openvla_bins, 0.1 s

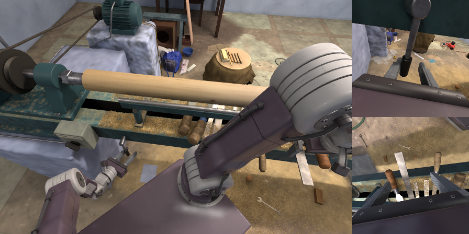R 457 125 589, 25 41 88, -96 2 27, 110. L -253 197 976, 44 -49 75, 89 38 -26, 47. Camera 1574, 0 -56 -83

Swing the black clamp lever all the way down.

128 128 128 128 128 128 255 126 127 129 128 128 128 103
